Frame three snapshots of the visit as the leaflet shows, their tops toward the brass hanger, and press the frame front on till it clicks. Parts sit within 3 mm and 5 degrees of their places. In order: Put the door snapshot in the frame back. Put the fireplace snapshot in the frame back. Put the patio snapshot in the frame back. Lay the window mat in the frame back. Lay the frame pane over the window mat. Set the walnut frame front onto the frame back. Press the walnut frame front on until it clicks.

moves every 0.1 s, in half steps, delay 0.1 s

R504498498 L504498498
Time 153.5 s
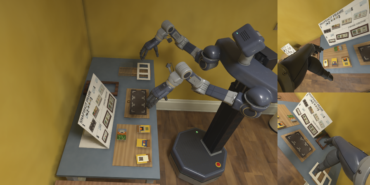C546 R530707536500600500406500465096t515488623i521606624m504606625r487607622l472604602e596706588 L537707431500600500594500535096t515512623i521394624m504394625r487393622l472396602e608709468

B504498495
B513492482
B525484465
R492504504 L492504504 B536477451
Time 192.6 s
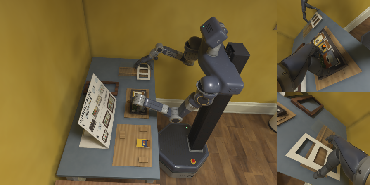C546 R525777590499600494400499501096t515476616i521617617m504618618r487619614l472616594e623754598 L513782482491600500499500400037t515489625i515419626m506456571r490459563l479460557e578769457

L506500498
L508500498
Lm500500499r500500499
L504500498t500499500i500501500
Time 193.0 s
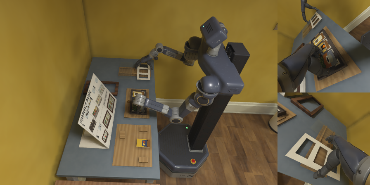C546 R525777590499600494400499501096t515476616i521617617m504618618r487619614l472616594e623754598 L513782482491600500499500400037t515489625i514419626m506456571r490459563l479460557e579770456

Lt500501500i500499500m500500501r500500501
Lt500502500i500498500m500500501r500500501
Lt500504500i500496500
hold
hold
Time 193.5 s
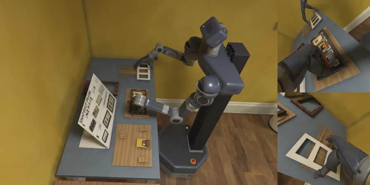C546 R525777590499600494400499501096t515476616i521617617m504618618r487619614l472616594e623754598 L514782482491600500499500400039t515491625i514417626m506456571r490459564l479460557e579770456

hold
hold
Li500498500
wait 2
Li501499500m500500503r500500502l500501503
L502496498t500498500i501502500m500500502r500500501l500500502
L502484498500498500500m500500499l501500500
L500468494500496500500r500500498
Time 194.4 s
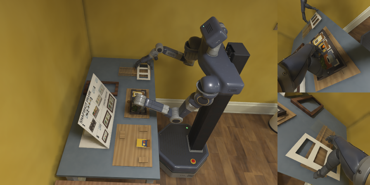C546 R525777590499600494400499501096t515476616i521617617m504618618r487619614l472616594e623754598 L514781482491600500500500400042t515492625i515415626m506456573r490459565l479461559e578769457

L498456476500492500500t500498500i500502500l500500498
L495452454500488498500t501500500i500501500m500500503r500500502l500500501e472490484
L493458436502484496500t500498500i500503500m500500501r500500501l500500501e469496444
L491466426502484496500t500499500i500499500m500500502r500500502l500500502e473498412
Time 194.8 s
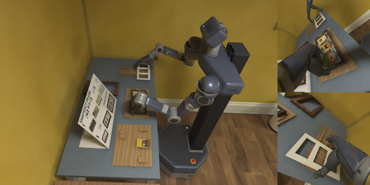C546 R525777591499600494400499501096t515476616i521617617m504618618r487619614l472616594e623754598 L513773476492600500506500400040t515491625i515417626m506456573r490460565l479461558e574768456

L491474416500482494500m500500501e480496404
L491478410500482494500e487490410
L490482406502480494500e493488418
L490484404502480496500e497486426
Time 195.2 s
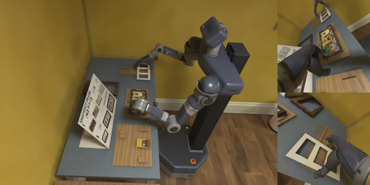C546 R525777590499600494400499501096t515476616i521617617m504618618r487619614l472616594e623754598 L510767457496600499520500402039t515490625i515416626m506456574r490459566l478461559e570767437

L491486412502482496500e497484436
L491490424502484496500e497486450
L493492440500488498500e497488464
L495494456500492498500e498490474
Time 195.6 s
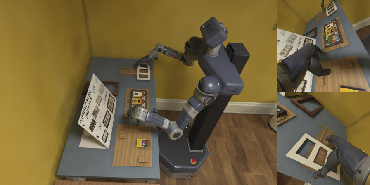C546 R525777590499600494400499501096t515476616i521617617m504618618r487619614l472616594e623754598 L508765438499600500533501406039t515490625i515416626m506456574r490459566l478461559e570763421

L498496476e500494486
L500498490500498500500
hold
hold
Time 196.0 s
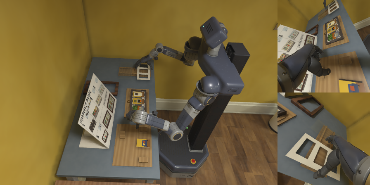C546 R525777590499600494400499501096t515476616i521617617m504618618r487619614l472616594e623754598 L508764435500600501535501406039t515490625i515416626m506456574r490459566l478461559e570762419

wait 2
R500510500
R500524500
R500530500
R500528500
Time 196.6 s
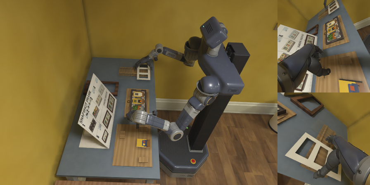C546 R524781590499600494400500501096t515476616i521617617m504618618r487619614l472616594e624756596 L508764435500600500535500406039t515490625i515416626m506456574r490459566l478461559e570763419

R500526500
R502524500
R502514500
hold
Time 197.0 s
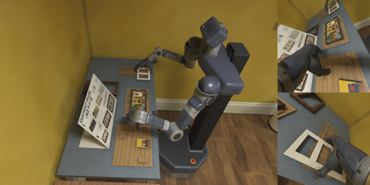C546 R524786591499600494400499501096t515476616i521617617m504618618r487619614l472616594e625758593 L508764435500600500535501406039t515490625i515416626m506456574r490459566l478461559e570763419

hold
Rt500502502i500496503m500496503r500496503l500497503
Rt500505503i500495503m500495503r500495503l500496503
Ri500494504m500494504r500494503l500496504
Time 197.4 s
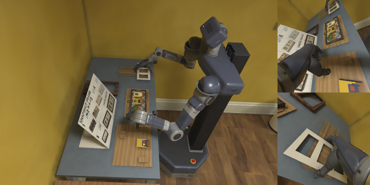C546 R524787590499600494400499501096t515478617i521615619m504616620r487616616l472613596e625758593 L508764435500600500535501406039t515490625i515416626m506456574r490459566l478461559e570763419

Ri500495503m500494503r500494503l500495503
Rt500502501l500496503
Rt500499500i500498501m500497501r500495503l500495504
Rt500502500i500497501r500495503l500496503
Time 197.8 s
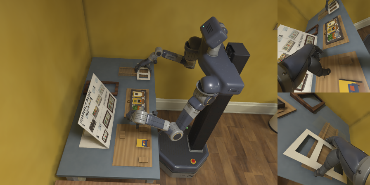C546 R524786590499600494400499501096t515480619i521611621m504614622r488610620l472608600e625758593 L508764435500600500535501406039t515490625i515416626m506456574r490459566l478461559e570763419

Rt500506501i500495501m500497500
Rt500506502i500496501r500499500
Rt499507502i500495502m500494501r500499500l500498501
Ri500494503m500495502r500498501
Rt499504501i500493503r500498501
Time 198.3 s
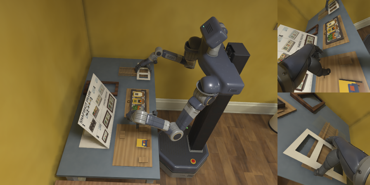C546 R524786590499600494400499501096t516483620i521611621m504613621r487610620l472604602e625758593 L508764435500600500535501406039t515490625i515416626m506456574r490459566l478461559e570763419

Ri500492503r500496501
hold
R502498500
R504494500
R502488500
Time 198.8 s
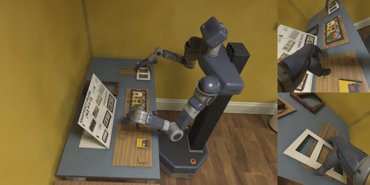C546 R524786591499600494400499501096t516483620i521611622m504609623r487609620l472603603e625758593 L508764435500600500535501406039t515490625i515416626m506456574r490459566l478461559e570763419

R502482496t498504501m500501500r501498501
R500474484
R498470472
R495472448m500498500r500496501e480496510
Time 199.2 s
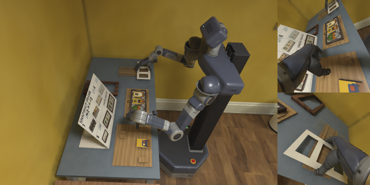C546 R524781588499600494400499501096t515483620i521611622m504610623r488610620l472603603e623757595 L508764435500600500535500406039t515490625i515416626m506456574r490459566l478461559e570763419

R493478424e472502506
R491482408
R488486400
R488492396
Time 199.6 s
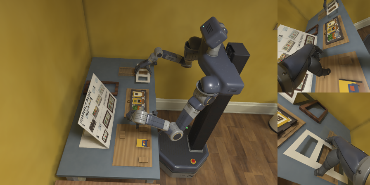C546 R522777572499600494400499501096t515483620i521611622m504609623r488609620l472603603e618758595 L508764435500600500535500406039t515490625i515416626m506456574r490459566l478461559e570763419

R488494396
R490494396500498500500
R490496396e428508483
R488498398e422506479
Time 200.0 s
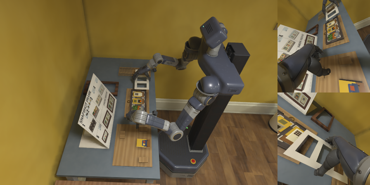C546 R519776546500600495400500500096t515483620i521611622m504609623r488609620l472603603e601762591 L508764435500600500535500406039t515490625i515416626m506456574r490459566l478461559e570763419

R488500398e418504471
R488500396e415502465
R488498396e415496461
R488500396e417492455
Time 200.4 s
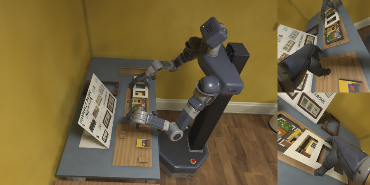C546 R516776524500600495400500500096t515483620i521611622m504609623r488609620l472603603e582762584 L508764435500600500535500406039t515490625i515416626m506456574r490459566l478461559e570763419

R490502398e421488449
R493504408e431488449
R493504420e443488453
R495506440
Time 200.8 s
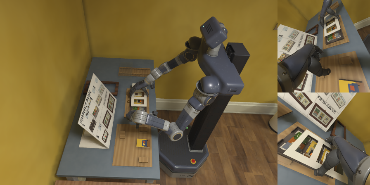C546 R514777504500600495400500500096t515483620i521611622m504609623r488609620l472603603e567759573 L508764435500600500535501406039t515490625i515416626m506456574r490459566l478461559e570763419

R497508460498498502500
R500504482
R502500496
Rt500504501i499494502r500498501
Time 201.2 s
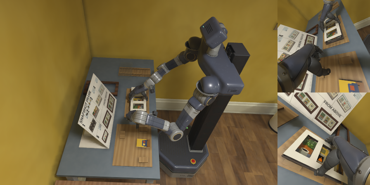C546 R513778498499600494400499500096t515483620i521611622m504609623r488609620l472603603e565759569 L508764435500600500535501406039t515490625i515416626m506456574r490459566l478461559e570763419

hold
R502500502
R500510502498500500500
R500518502496500502500m500498501r500496501
R502520502496502502500
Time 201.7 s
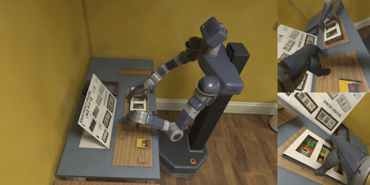C546 R513780498499600493400499500096t516483620i521611622m504609623r487609621l472603603e567760570 L508764435500600501535501406039t515490625i515416626m506456574r490459566l478461559e570763419

R502516502496502502500
R502512500
R502508500
hold
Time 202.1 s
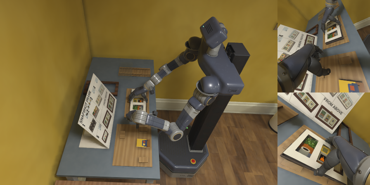C546 R513783498498600491400498501096t516483620i521611622m504609624r487609621l472603603e570762570 L508764435500600501535501406039t515490625i515416626m506456574r490459566l478461559e570763419

Rt498503501i500496502m500499500r500498500
Rt499501500i500499500m500499500r500499500
Rt500499500i500501500m500501500r500501500l500501500
Rt499498499i500502499m500502499r500502499l500502499
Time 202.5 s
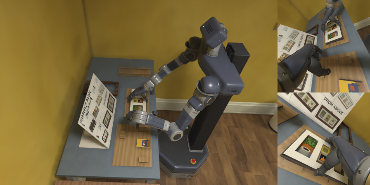C546 R513783498498600491400498501096t516482619i521611622m504609623r487609620l472603603e570762570 L508764435500600501535501406039t515490625i515416626m506456574r490459566l478461559e570763419

Rt501497498i500503498m500504498r500503498l500504498
Rt502497498i500503498r500503498l500503498
Rt500498499i500505497m500503498r500503498l500504497
Rt499500500i500508495m500504498r500505497l500504497
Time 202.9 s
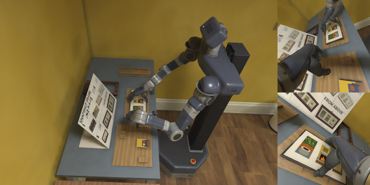C546 R513784498498600491400498501096t517479618i520611622m504612622r487612619l472606601e570762570 L508764435500600501535501406039t515490625i515416626m506456574r490459566l478461559e570763419

Rl500504497
Rt499500500i501506496l500505497
Ri501504497
Ri501504497l499504497
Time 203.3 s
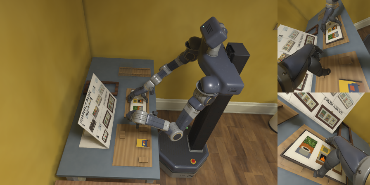C546 R513784498498600491400498501096t515478618i521615620m504616620r487617616l473609599e570762570 L508764435500600501535501406039t515490625i515416626m506456574r490459566l478461559e570763419

Rl499504497
Ri500504497
Ri500504497
Ri500504497
Ri500504497
Ri500504497
Ri500504497
hold
hold
Ri501504497
Ri501504497
Ri500504497
Ri500503497
Ri500503497
hold
Ri500504497
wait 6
R500482502
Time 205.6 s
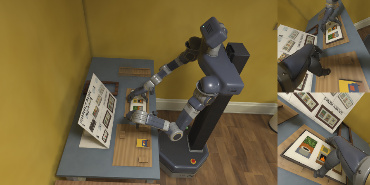C546 R513784498498600491400498501096t515478617i521615620m504616620r487617616l472614595e570762570 L508764435500600501535501406039t515490625i515416626m506456574r490459566l478461559e570763419

R500466508t500499500i500502497m500502499r500501499l500501499
R492460530t498498499i500503497m500502498r500502499l500502498e486484518
R485462556
R477470580m500501499
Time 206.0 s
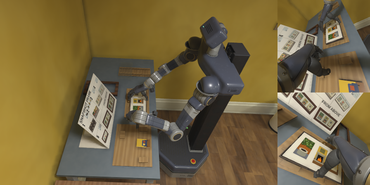C546 R512778501498600491400498501096t515477617i521616618m504617619r487618615l472613596e568760572 L508764435500600501535501406039t515490625i515416626m506456574r490459566l478461559e570763419

R475480592502500498500t501499499
R474488596e533492547
R474492596e535492545
R472494598t501500500e537494541
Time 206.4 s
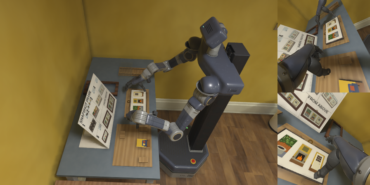C546 R506773520499600492400499500096t514476616i521618617m504618618r487619615l472614595e573759581 L508764435500600501535501406039t515490625i515416626m506456574r490459566l478461559e570763419

R472496598e533494535
R474498598502500500500e529490532
R474500598e524488530
R474500596e520486528
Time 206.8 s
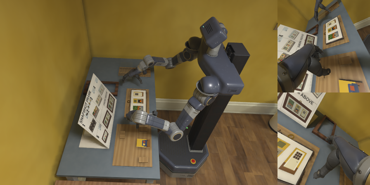C546 R500773541499600492400499500096t515476616i521618617m504618618r487619615l472614595e581758590 L508764435500600501535501406039t515490625i515416626m506456574r490459566l478461559e570763419

R474502596e516486526
R472502596502502500500e512484524
R472504596e508482522
R474504596e504480522
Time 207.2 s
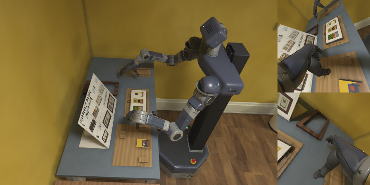C546 R492773565499600493400500501096t515476616i521618617m504618618r487619615l472614595e585753597 L508764435500600500535501406039t515490625i515416626m506456574r490459566l478461559e570763419

R474506594e500480520
R475506584502500500500
R481508574
R487512554
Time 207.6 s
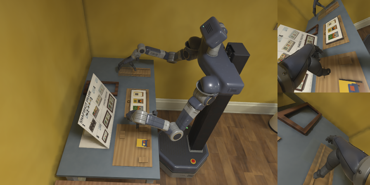C546 R487775583500600494400500501096t515476616i521618617m504618618r487619615l472614595e585750600 L508764435500600500535501406039t515490625i515416626m506456574r490459566l478461559e570763419

R491512534
R496508514
R500502504
hold
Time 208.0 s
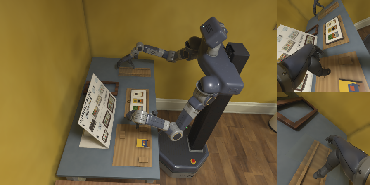C546 R484777591500600494400500501096t515476616i521618617m504618618r487619615l472614595e585749601 L508764435500600500535500406039t515490625i515416626m506456574r490459566l478461559e570763419

hold
hold
hold
R502498496
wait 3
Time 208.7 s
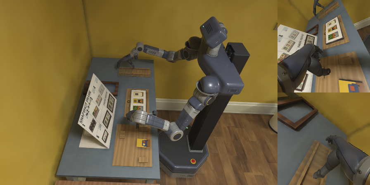C546 R484777591500600494400500501096t515476616i521618617m504618618r487619615l472614595e585749601 L508764435500600500535500406039t515490625i515416626m506456574r490459566l478461559e570763419

R502510500
R500524500
R500530500
R500528498
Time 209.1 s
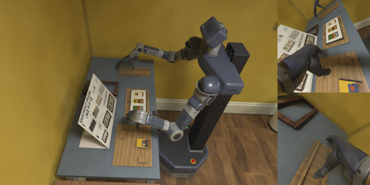C546 R484781591500600494400500501096t515476616i521618617m504618618r487619615l472614595e585751599 L508764435500600500535501406039t515490625i515416626m506456574r490459566l478461559e570763419

R502526498
R502522498e504504498
R502512500
hold
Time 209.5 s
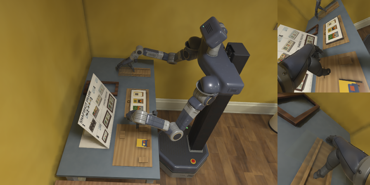C546 R484787591500600494400500501096t515476616i521618617m504618618r487619615l472614595e586752599 L508764435500600500535501406039t515490625i515416626m506456574r490459566l478461559e570763419

hold
Rt500502502i500494504m500496503r500494503l500496503
Rt500505503i500493504r500494504l500495504
Ri500492504m500495503r500494503l500495503
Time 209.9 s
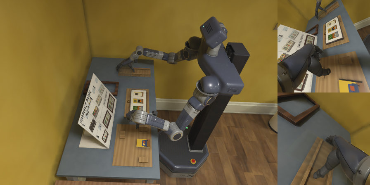C546 R484787591500600494400500501096t515477618i521614620m504615620r487615617l473609599e586752599 L508764435500600500535501406039t515490625i515416626m506456574r490459566l478461559e570763419

R502500500t500504502m500495503r500496503l499499501
Ri500499500
Rt500500499i500498501m500500499r500495503l499499501
Rt500504500i500496501m500500499
